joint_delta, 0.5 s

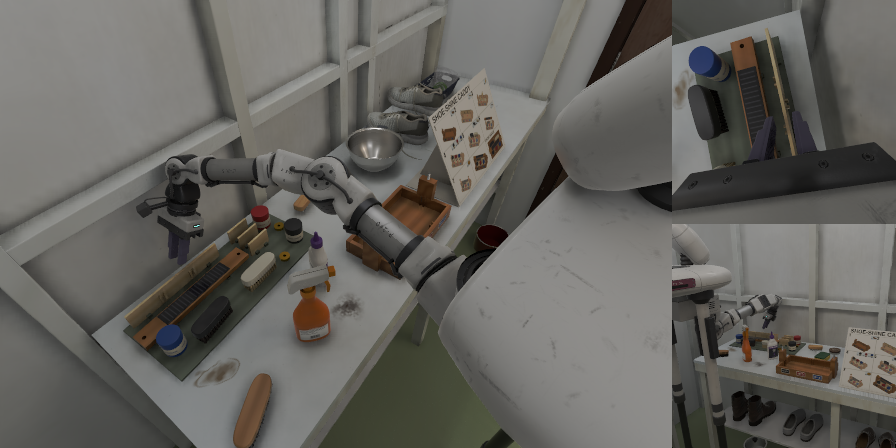R joints 7 101 -120 44 -32 73 -79, 897 235 105, -11 44 -89, 98 21 -2, 24. Torso joints 683. Base. Camera 182 338 795, 53 -47 -70, -68 -73 -3

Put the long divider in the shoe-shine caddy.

R500496500500498496499500
